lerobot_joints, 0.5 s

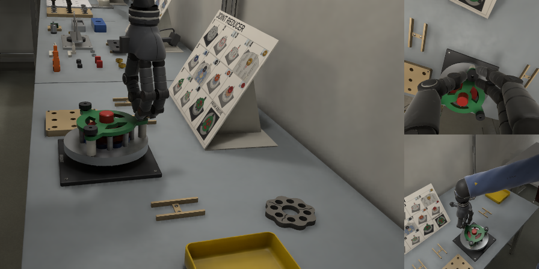R joints -5 142 1 122 -52 39 -131, 558 -503 118, 0 0 -100, -2 -100 0, 17, tips 0 -21 176, 15 18 178, -15 18 178. Torso joints 411. Base. Camera 140 -1259 450, 56 72 -41, 81 -58 8
{"j1.pos": -4.5, "j2.pos": 142.3, "j3.pos": 0.7, "j4.pos": 121.6, "j5.pos": -52.3, "j6.pos": 39.0, "j7.pos": -130.8, "grip.pos": 11, "thumb_x.pos": 0.0, "thumb_y.pos": -21.1, "thumb_z.pos": 176.1, "index_x.pos": 15.2, "index_y.pos": 18.5, "index_z.pos": 177.8, "middle_x.pos": -15.2, "middle_y.pos": 18.3, "middle_z.pos": 177.8, "t1.pos": 410.7, "forward.pos": 0.0, "left.pos": 0.0, "turn_left.pos": 0.0}

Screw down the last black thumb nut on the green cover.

{"j1.pos": -5.2, "j2.pos": 138.0, "j3.pos": 4.8, "j4.pos": 120.9, "j5.pos": -58.5, "j6.pos": 37.8, "j7.pos": -76.0, "grip.pos": 1, "thumb_x.pos": 0.0, "thumb_y.pos": -12.2, "thumb_z.pos": 173.2, "index_x.pos": 15.2, "index_y.pos": 10.6, "index_z.pos": 174.9, "middle_x.pos": -15.2, "middle_y.pos": 11.1, "middle_z.pos": 174.8, "t1.pos": 410.8, "forward.pos": 0.0, "left.pos": 0.1, "turn_left.pos": 0.0}
